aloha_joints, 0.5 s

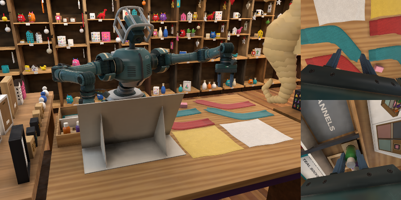R joints 101 71 -96 84 -86 95 -58, 463 -467 90, 0 1 -100, 94 -33 -1, 31. L joints 101 38 -83 61 -87 97 -11, 602 290 181, 14 -10 -99, -57 -82 0, 56. Torso joints 237. Base. Camera 1496 -788 560, -80 51 -33, 54 84 -1
[1.756, 0.669, -1.440, 1.064, -1.527, 1.689, -0.197, 0.51, 1.757, 1.241, -1.669, 1.465, -1.507, 1.655, -1.011, 0.28, 0.237, 0.000, 0.000, 0.000]

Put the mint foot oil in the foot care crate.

[1.756, 0.669, -1.440, 1.064, -1.527, 1.689, -0.197, 0.51, 1.739, 1.244, -1.674, 1.469, -1.511, 1.633, -1.010, 0.22, 0.237, 0.000, 0.000, 0.000]
